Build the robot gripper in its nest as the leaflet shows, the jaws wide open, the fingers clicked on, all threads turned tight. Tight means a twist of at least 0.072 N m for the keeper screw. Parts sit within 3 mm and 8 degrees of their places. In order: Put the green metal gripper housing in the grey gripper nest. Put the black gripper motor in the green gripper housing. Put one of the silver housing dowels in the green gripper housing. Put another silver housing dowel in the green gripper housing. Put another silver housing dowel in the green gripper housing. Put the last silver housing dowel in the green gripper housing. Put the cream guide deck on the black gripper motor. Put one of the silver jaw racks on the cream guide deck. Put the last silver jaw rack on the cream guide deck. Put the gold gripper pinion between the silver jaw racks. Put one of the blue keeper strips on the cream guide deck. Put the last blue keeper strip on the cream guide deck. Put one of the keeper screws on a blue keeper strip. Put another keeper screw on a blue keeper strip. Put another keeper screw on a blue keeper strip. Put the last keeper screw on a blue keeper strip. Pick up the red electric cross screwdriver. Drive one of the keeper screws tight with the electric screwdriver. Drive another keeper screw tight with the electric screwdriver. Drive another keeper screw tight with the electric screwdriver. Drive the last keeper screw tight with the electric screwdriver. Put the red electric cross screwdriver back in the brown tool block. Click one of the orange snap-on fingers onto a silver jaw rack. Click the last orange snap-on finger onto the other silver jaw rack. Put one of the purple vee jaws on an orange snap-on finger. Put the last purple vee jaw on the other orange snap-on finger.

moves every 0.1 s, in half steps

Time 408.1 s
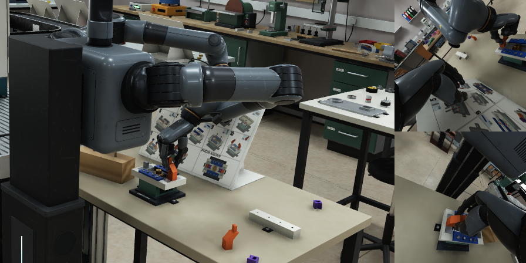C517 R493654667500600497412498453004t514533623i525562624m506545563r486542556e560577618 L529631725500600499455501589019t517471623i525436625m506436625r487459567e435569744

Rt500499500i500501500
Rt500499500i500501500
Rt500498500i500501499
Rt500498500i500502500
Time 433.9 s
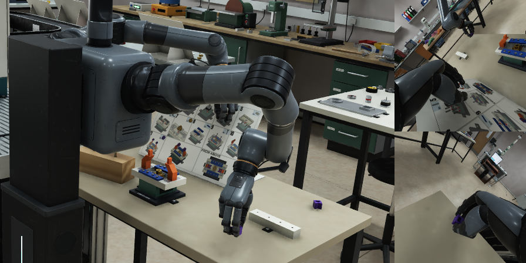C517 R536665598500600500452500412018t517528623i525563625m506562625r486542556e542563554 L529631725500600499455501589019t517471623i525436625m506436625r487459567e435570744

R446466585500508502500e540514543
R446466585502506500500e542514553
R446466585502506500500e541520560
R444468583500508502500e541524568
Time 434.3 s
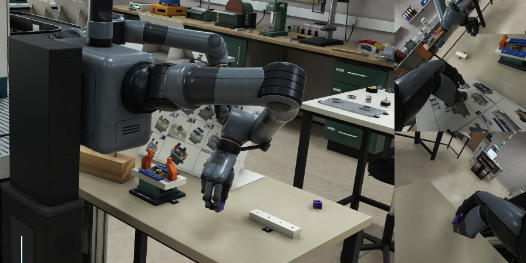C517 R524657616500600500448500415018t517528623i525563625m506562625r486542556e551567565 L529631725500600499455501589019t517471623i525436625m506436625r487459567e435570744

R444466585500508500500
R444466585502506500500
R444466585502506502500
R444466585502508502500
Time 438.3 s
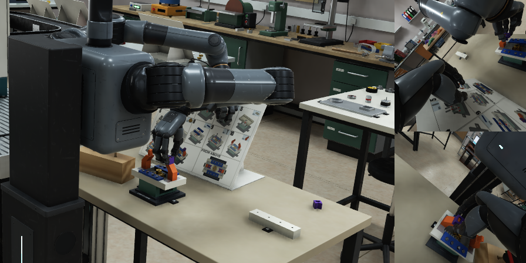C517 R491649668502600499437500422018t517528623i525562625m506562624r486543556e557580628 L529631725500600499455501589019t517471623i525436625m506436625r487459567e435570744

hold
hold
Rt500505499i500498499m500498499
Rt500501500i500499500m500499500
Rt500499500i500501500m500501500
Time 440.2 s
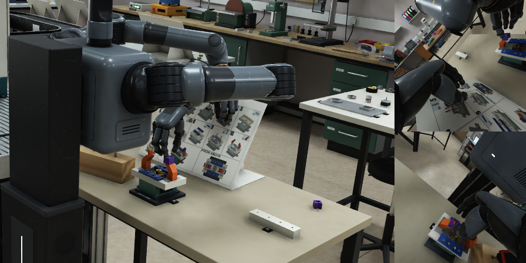C517 R491642668502600499437500422032t516523623i526571625m506571625r487540566e557577627 L529631725500600499455501589019t517471623i525436625m506436625r487459567e435570744

R500490500
hold
hold
R506490501500496500500t500497500i500503500m500503500
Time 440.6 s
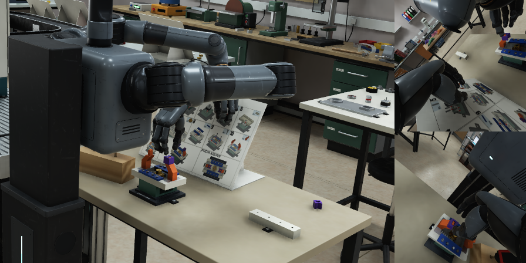C517 R491641668502600499437500422032t516523623i526571625m506571625r487540566e557577627 L529631725500600499455501589019t517471623i525436625m506436625r487459567e435570744

R516482501500490500500
R541482503500478500500
R567490502500462500500
R586498503500452500500
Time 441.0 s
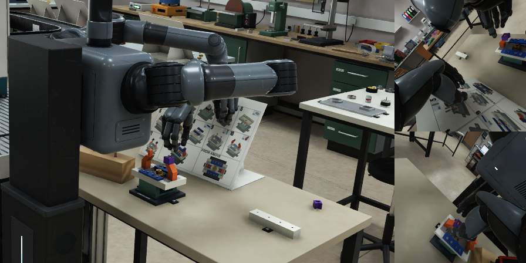C517 R497638668502600499447500415038t516520623i526574625m506574625r487540566e558574625 L529631725500600499455501589019t517471623i525436625m506436625r487459567e435570744

R594506505500446500500
R599512506500442498500e501484494
R601518506500442498500e497460494
R598520504500442498500e495444493
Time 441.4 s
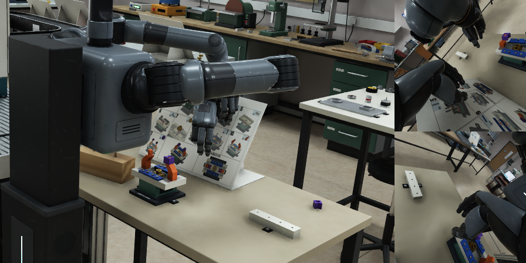C517 R520640669501600500490500400038t516520623i526574625m506574625r487540566e558570623 L529631725500600499455501589019t517471623i525436625m506436625r487459567e435570744

R600520504500442498500e495456493
R600520504500442498500
R600522504500442498500
R602524504500442498500
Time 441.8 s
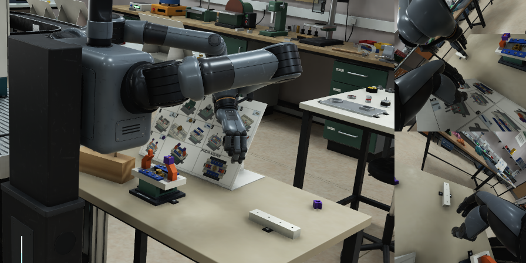C517 R539644670501600501527500404038t516520623i526574625m506574625r487540566e558564620 L529631725500600499455501589019t517471623i525436625m506436625r487459567e435570744

R601526506502442500500
R601526506502442500500
R600526504500442498500
R600526504500444498500
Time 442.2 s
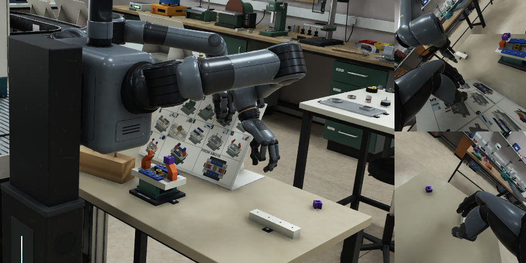C517 R563650672499600501569501427038t516520623i526574625m506574625r487540566e559563613 L529631725500600499455501589019t517471623i525436625m506436625r487459567e435570744

R600528504500442498500
R600530504500442498500
R600532504500442498500
R600536504502442500500
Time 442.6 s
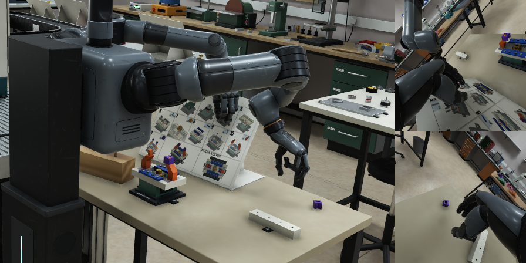C517 R584657673499600500592501462038t516520623i526574625m506574625r487540566e560564606 L529631725500600499455501589019t517471623i525436625m506436625r487459567e435570744

R600540504502444500500
R590544502502450498500
R574544503502458498500
R547538502502472498500
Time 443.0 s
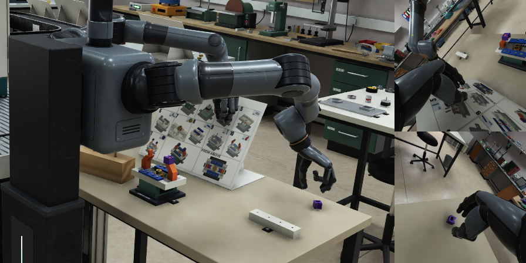C517 R603666674499600499600501497038t516520623i526574625m506574625r487540566e561568602 L529631725500600499455501589019t517471623i525436625m506436625r487459567e435570744

R523528502502484498500
R506516501
hold
hold
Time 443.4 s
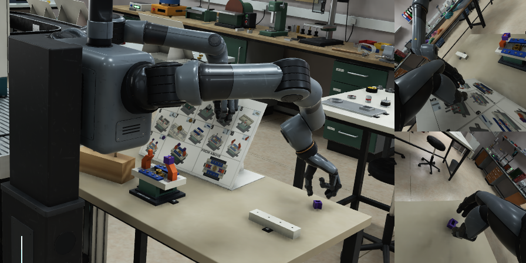C517 R606670674499600500600501504038t516520623i526574625m506574625r487540566e561570602 L529631725500600499455501589019t517471623i525436625m506436625r487459567e435570744

hold
R502508500
R502518500500498500500
R500530500
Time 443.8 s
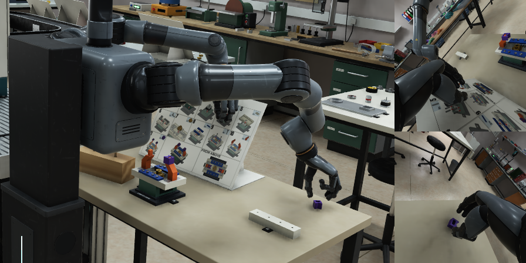C517 R606671674500600500600500504038t516520623i526574625m506574625r487540566e561571603 L529631725500600499455501589019t517471623i525436625m506436625r487459567e435570744

R500534500
R498528498
R498518500
R500510500
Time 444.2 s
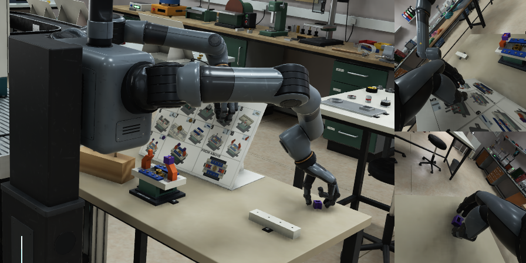C517 R606677674499600500600501505038t516520623i526574625m506574625r487540566e562575605 L529631725500600499455501589019t517471623i525436625m506436625r487459567e435570744

R500506500
hold
hold
hold
Rt500505500i500495500m500495500
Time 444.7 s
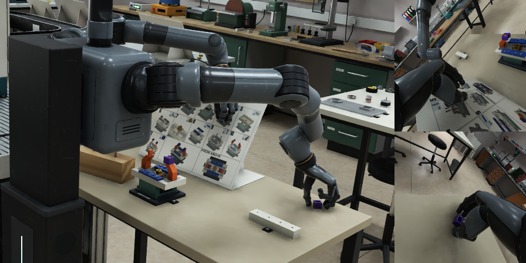C517 R606678674500600500600500505038t516520623i526574625m506574625r487540566e562575605 L529631725500600499455501589019t517471623i525436625m506436625r487459567e435570744

hold
Rt500505500m500495500
Rt500504500i500495500m500495500
Rt500503500i500495500m500495500
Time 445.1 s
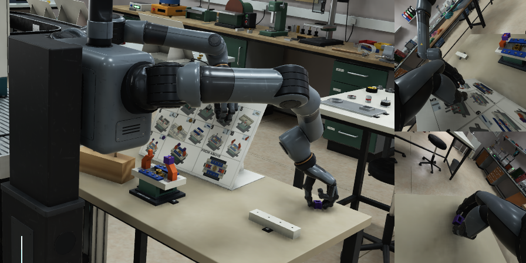C517 R606678674500600500600500505025t516526623i525568625m506567625r487540566e562575605 L529631725500600499455501589019t517471623i525436625m506436625r487459567e435570744

Rt500503500i500495500m500495500
Rt500503500i500495500m500495500
Rt500503500i500495500m500495500
Rt500499500i500495500m500499500
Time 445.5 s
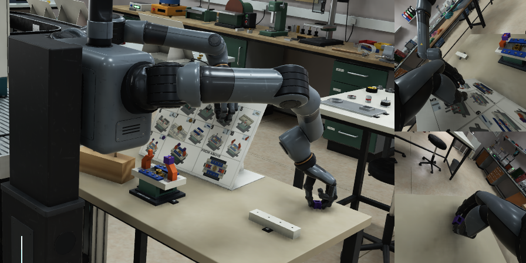C517 R606678674500600500600500505020t516527624i525563625m506563625r487540566e562575605 L529631725500600499455501589019t517471623i525436625m506436625r487459567e435570744

Rt501503499i500499499m500499499
Rt501508498i500498499m500497498r500500498
Rt502512497i500498499m500495498r500500497
R500498498t501511498i500496499
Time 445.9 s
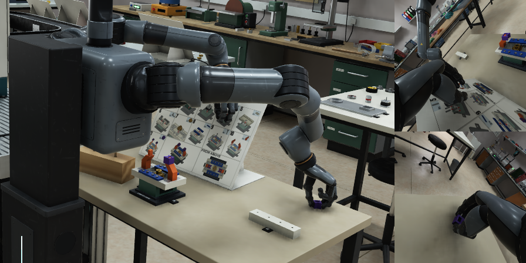C517 R606678674500600500600500505018t517528623i525563625m506562624r487540564e562575605 L529631725500600499455501589019t517471623i525436625m506436625r487459567e435570744

R500494498i500495498r500500497
R500488500m500495498r500500497
R500484500
R500486500r500500497
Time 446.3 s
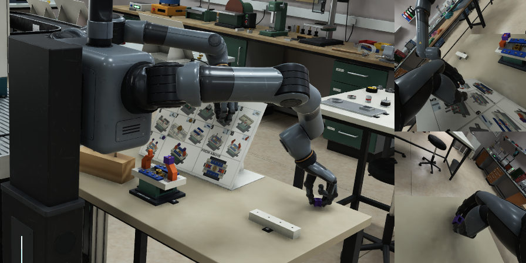C517 R606676674500600500600500505018t517528623i525563624m506562624r487540561e562574604 L529631725500600499455501589019t517471623i525436625m506436625r487459567e435570744

R500492500
hold
Ri500495499r500501498
hold
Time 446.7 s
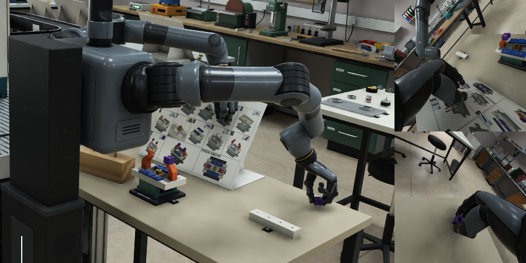C517 R606675674500600500600500505018t517528623i525563624m506562624r487541559e562573604 L529631725500600499455501589019t517471623i525436625m506436625r487459567e435570744

R494496501
R484490501500498500500r500501498
R468482502500494500500
R444476504500488500500
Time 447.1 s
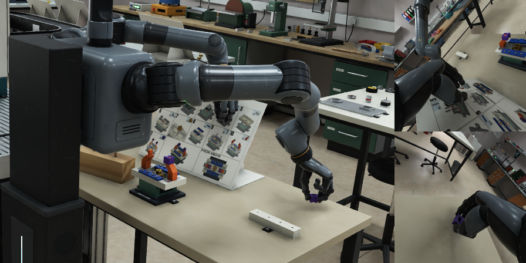C517 R602673674500600500600500507018t517528623i525563624m506562624r487542557e561572602 L529631725500600499455501589019t517471623i525436625m506436625r487459567e435570744

R422472506500486500500
R408470507498484502500
R401470506498482502500
R399470506500482502500
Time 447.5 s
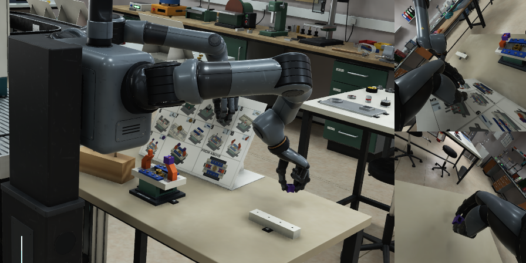C517 R581666676499600500598501521018t517528623i525563624m506562624r486542556e561566598 L529631725500600499455501589019t517471623i525436625m506436625r487459567e435570744

R400470508500482500500
R399470506498482500500e495478505
R400470508498482502500
R398472508498482502500
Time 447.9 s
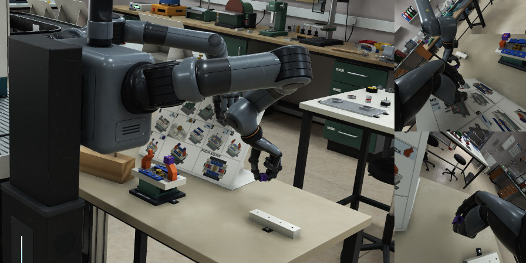C517 R559660677499600500594501534018t517528623i525563624m506562624r486542556e560562598 L529631725499600499455501589019t517471623i525436625m506436625r487459567e435570744

R398472508500482502500
R399472506500480502500
R399472506498480502500
R398472506498482500500
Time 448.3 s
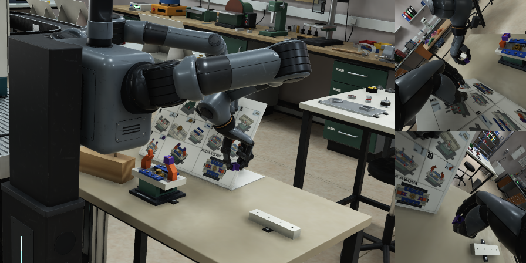C517 R540654678498600499589502546018t517528623i525563624m506562624r486542556e559559602 L529631725500600499455501589019t517471623i525436625m506436625r487459567e435570744

R398474506500482500500e493484550
R398474508500482502500t500510498r500501500
R400472508498482502500
R399472506498482500500
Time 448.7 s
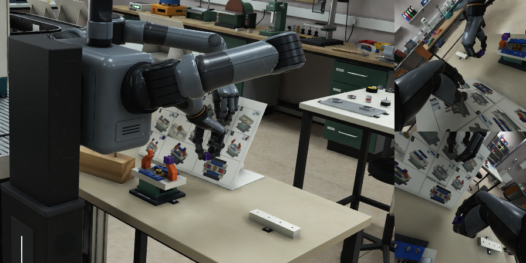C517 R518648680498600499582502557018t516528624i525563624m506562624r486543556e557556614 L529631725500600499455501589019t517471623i525436625m506436625r487459567e435570744

R398474506500482500500
R396474507500480502500
R398474506500480502500
R398476506500482502500
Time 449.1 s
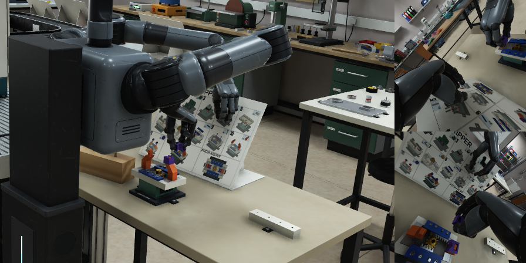C517 R494642681499600499572502569018t516528624i525563624m506562624r486543556e551555630 L529631725500600499455501589019t517471623i525436625m506436625r487459567e435570744

R404480507498484502500
R418484505498484500500
R440494503500488500500
R466510502
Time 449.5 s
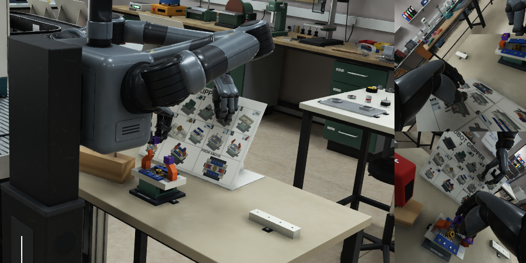C517 R478640682499600498565502576018t516528624i525563624m506562624r486543556e542555645 L529631725500600499455501589019t517471623i525436625m506436625r487459567e435570744

R486520501500498502500
R498522500
R500516500
R500508500
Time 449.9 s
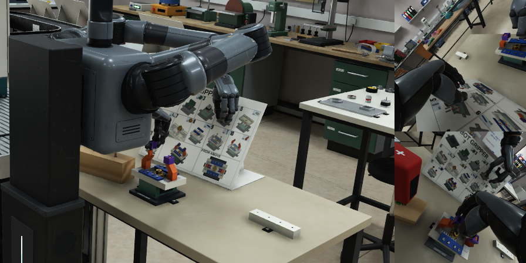C517 R477644682498600498565503576018t516528624i525563624m506562624r486543556e541557648 L529631725500600499455501589019t517471623i525436625m506436625r487459567e435570744

hold
hold
hold
R500502498
R502504498502502502500
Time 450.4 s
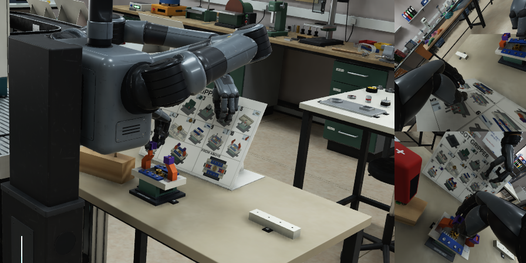C517 R477644682498600498565503576018t516528624i525563624m506562624r486543556e541557648 L529631725500600499455501589019t517471623i525436625m506436625r487459567e435570744

R500504500
R500504500500502500500
R500506500
R500506500
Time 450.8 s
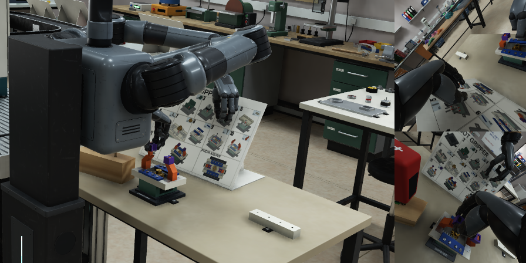C517 R477645682498600499566503575018t516528624i525563624m506562624r486543556e541558648 L529631725500600499455501589019t517471623i525436625m506436625r487459567e435570744

R500504500
R500504500
hold
hold
hold
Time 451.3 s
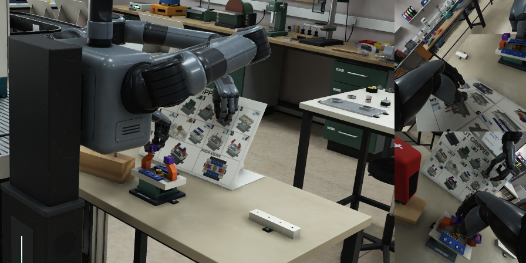C517 R477646682497600499566503575018t516528624i525563624m506562624r486543556e541559649 L529631725500600499455501589019t517471623i525436625m506436625r487459567e435570744

R500504500
R500510500
R500514500
R500514498
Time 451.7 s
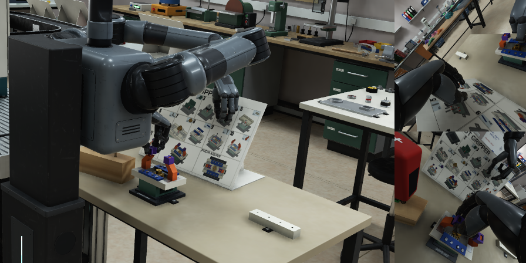C517 R477648682498600499566503575018t516528624i525563624m506562624r486543556e540560650 L529631725500600499455501589019t517471623i525436625m506436625r487459567e435570744

R500510498
R500506500
R500504500
hold
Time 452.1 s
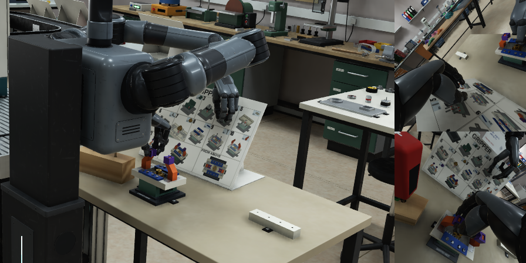C517 R477649682497600499566503575018t516528624i525563624m506562624r486543556e540561650 L529631725500600499455501589019t517471623i525436625m506436625r487459567e435570744

R500502500
hold
Rt501511497i500496499m500496499
hold
Rt501508498i500497499m500497499
Rt500502500i500499500m500499500
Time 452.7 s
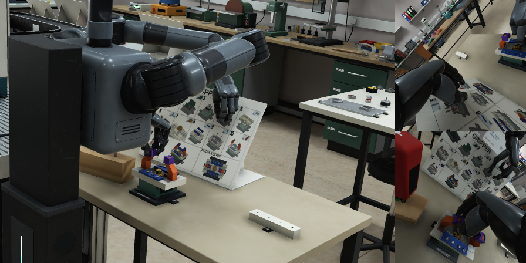C517 R477649682498600499566503575018t516528623i525563624m506562625r486543556e540561650 L529631725500600499455501589019t517471623i525436625m506436625r487459567e435570744

Rt500499500i500501500m500500499
Rt500498500m500501500
Rt500498500i500502500m500502500
Rt500498500i500503500m500503500
Rt500495500i501506500m500507500r500499502
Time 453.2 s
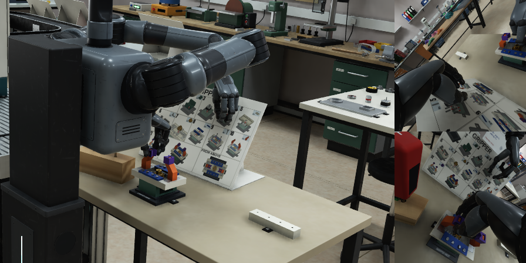C517 R477650682497600499566503575023t516526624i525565625m506565625r486543556e540561650 L529631725500600499455501589019t517471623i525436625m506436625r487459567e435570744

Rt500496500r500499505
Rt501498500i500504500r500499505
Rm500502500r500499505
R500498500i500501500r500499505
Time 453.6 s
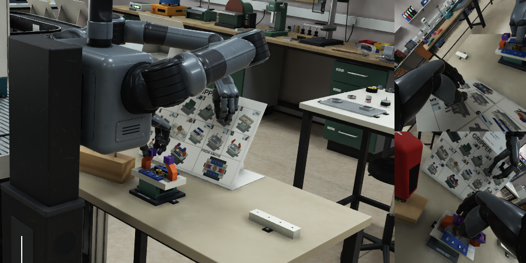C517 R477650682497600499566503575032t517522624i526570625m506571625r487541562e540561650 L529631725500600499455501589019t517471623i525436625m506436625r487459567e435570744

R500492500r500499504
R500484498r500499503
R500476500r500499502
R500472500
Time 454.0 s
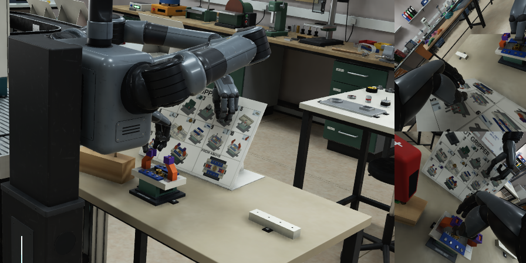C517 R477646682498600499566503575032t517522624i526571625m506571625r487540566e540559649 L529631725500600499455501589019t517471623i525436625m506436625r487459567e435570744

R500470500
R500472500
R500482498
hold
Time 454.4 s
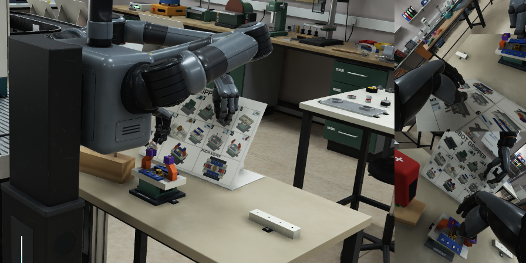C517 R477641682498600499566503575032t517522624i526571625m506571625r487540567e541556647 L529631725500600499455501589019t517471623i525436625m506436625r487459567e435570744

R500500500
hold
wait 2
R500488500t500495500i501505500m500505500 L500488500t500506500i501494500m500494500
R500474500t500489500i501511500m500511500 L500476500t500511500i501488500m500489500
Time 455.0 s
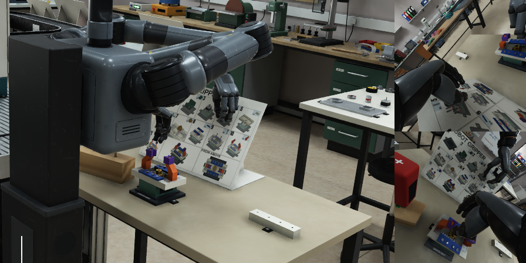C517 R477639682497600499566503575037t517521624i526573625m506573625r487540567e541555647 L529629725500600499455501589024t517473623i525433625m506433625r487459567e435570744

R500452500t500484500i501516500m500516500 L500458500t500516500i502484500m500484500
R500432498t500482500i502518500m500518500 L500446498t500518500i502482500m500482500
R500422498t500481500i502517500m500518500 L500450498t500519500i502482500m500482500
R500426500t500482499i502517500m500518500 L498468498t500519500i502482500m500482499
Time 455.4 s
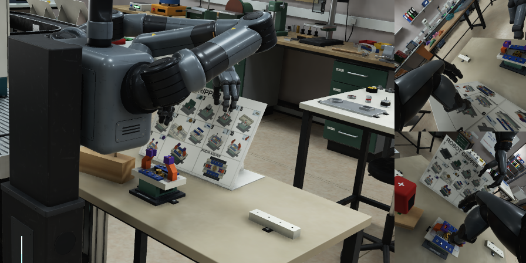C517 R477625682498600499566502575080t517499624i528595625m506595625r487540567e543549641 L529619725500600499455501589067t517494624i527411625m506411625r487459567e435566744

R502444500t500485498i501513499m500515500 L500484500t500517499i501485500m500482499
R502466502i501508499 Lt500515498i501489499m500484499
R500484502i500503499 Li501493499m500490500
Lt500506499i501494499
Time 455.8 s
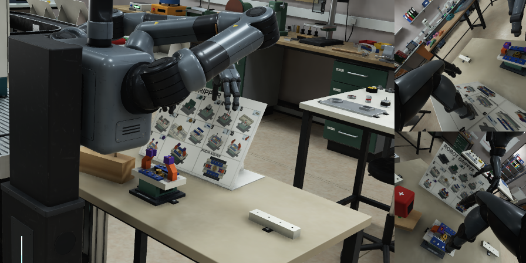C517 R478619682498600499566503575096t517487622i529604624m506607625r487540567e544545637 L529618725500600499455501589096t517511622i529396624m506394624r487459567e435566744

hold
hold
hold
hold
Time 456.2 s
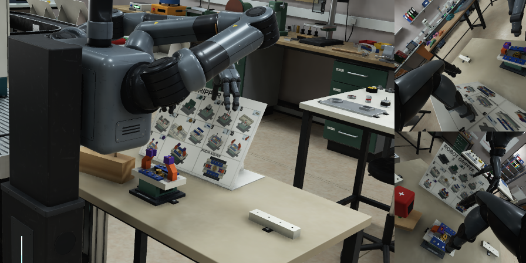C517 R478619682498600499566503575096t517487622i529603625m506607625r487540567e544545637 L529618725500600499455501589096t517513622i529395624m506393625r487459567e435566744

hold
hold
hold
hold
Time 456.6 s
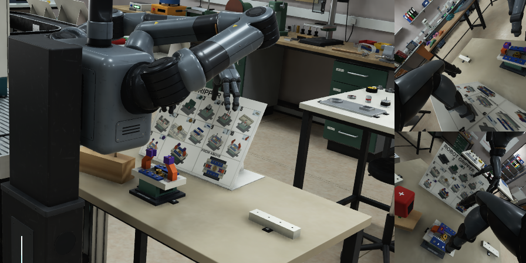C517 R478619682498600499566503575096t517487622i529603625m506607625r487540567e543545637 L529618725500600499455501589096t517513622i529395624m506393625r487459567e435566744

hold
hold
hold
hold
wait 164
done
